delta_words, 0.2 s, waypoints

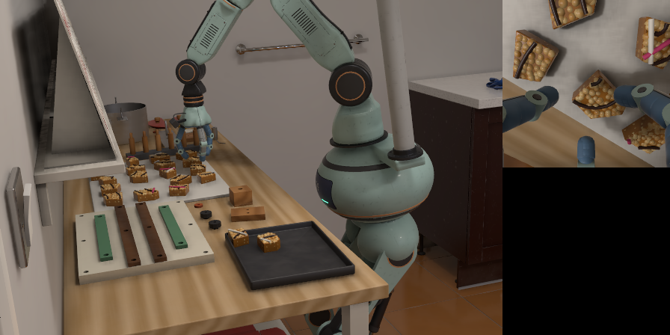R -188 493 1860, 0 100 0, -39 0 92, 58, tips 0 -37 146, 32 18 147, -32 18 147. Base. Camera 1418, -2 28 96, 100 6 0

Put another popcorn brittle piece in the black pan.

R left 6 down 4 away 17 tipaway 0 close 1t500501500i501500500m500500500 B500500500
